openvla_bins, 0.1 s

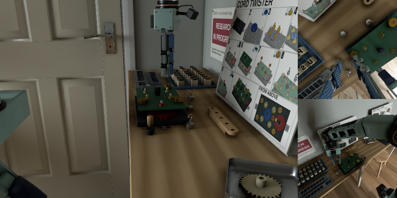R 59 -95 843, 1 95 30, -33 29 -90, 34. Base. Camera 261, -2 -95 -30

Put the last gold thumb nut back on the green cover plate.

127 127 138 126 109 122 64 128 128 128
